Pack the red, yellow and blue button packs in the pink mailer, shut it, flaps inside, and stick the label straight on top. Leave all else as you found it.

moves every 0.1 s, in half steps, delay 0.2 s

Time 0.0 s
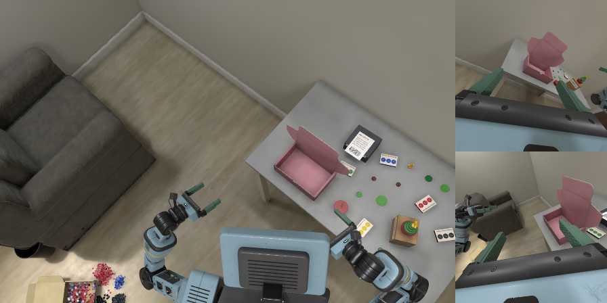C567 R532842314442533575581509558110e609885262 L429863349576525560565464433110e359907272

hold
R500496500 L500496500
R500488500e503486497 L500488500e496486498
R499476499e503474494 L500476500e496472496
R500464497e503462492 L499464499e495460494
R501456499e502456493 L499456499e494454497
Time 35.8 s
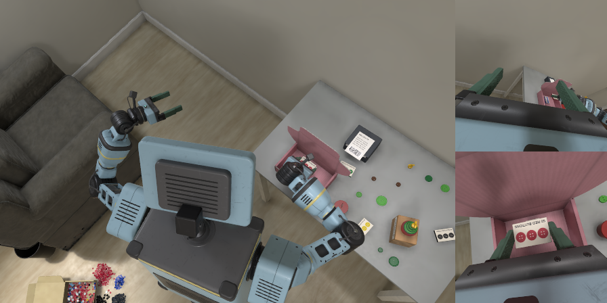C567 R527894384539582542573500432069e554856300 L401814429583525550556464425110e319851357

R506518503
R512552510
R516576515
R515580516
R511568512501500499500
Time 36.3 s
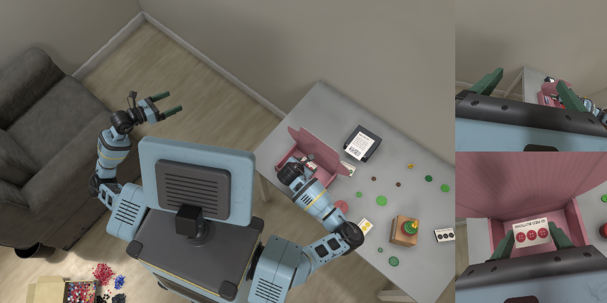C567 R528901385539582542573500432069e552858299 L401814429583525550556464425110e319851357

R505556506
R501540501
R500520500
R500508500500500500521
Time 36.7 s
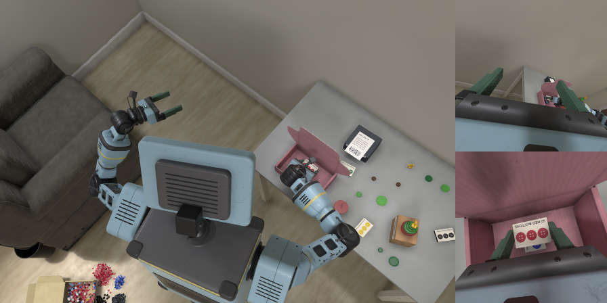C567 R530915387539582542573500432069e549861299 L401814430583525550556464425110e319851357

hold
hold
hold
hold
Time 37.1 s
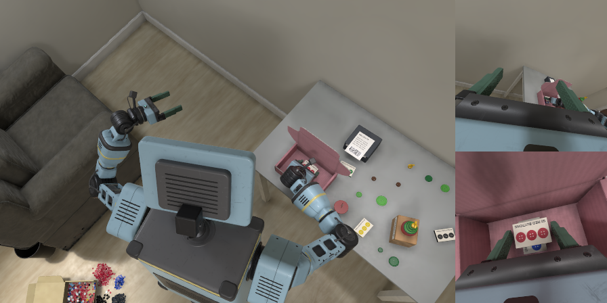C567 R530917387539582542573500432089e549861299 L401814429583525550556464425110e319851357

hold
R493456493
R488412487499500501497
R486390485
R488392487499500499486
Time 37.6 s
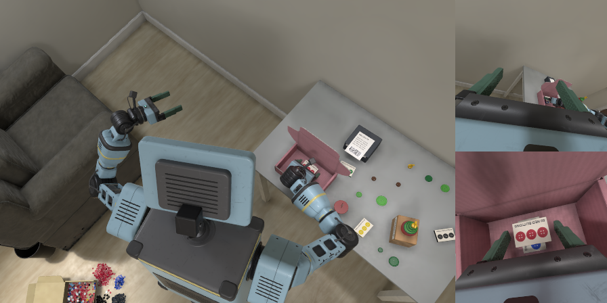C567 R529911386539582542573500432089e551859299 L401814430583525550556464425110e319851357

R490390493
R494398497
R499436499499500501500
R500478500
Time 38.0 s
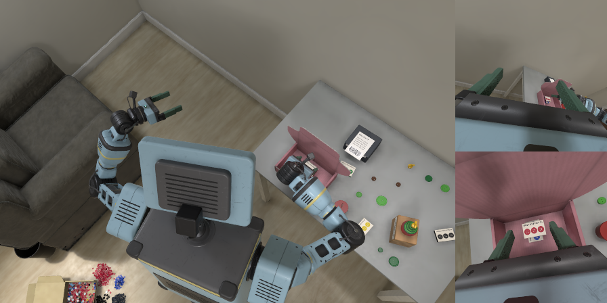C567 R527887384539582542573500432073e555853303 L401814430583525550555464425110e319851357

hold
hold
B500500499
B502498492
